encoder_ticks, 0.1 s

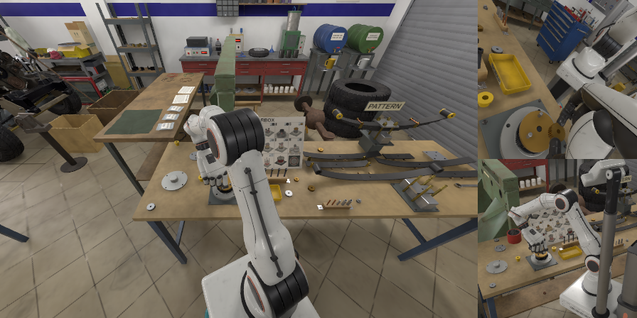R joints -3 29 92 -41 116 139, 512 -4 84, 1 0 -100, -99 -10 -1, 13, tips 24 42 154, 25 89 156, 9 64 89, -14 60 80, -31 60 72. Torso joints 508. Base. Camera 17 122 720, 66 -31 -69, -42 -91 0
2014,2384,3093,1585,3373,3625,13,24,42,154,25,89,156,9,64,89,-14,60,80,-31,60,72,508,0,0,2048

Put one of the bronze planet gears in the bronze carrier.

2016,2388,3089,1581,3382,3618,0,26,58,147,28,72,148,9,64,90,-15,60,80,-30,59,73,508,0,0,2048
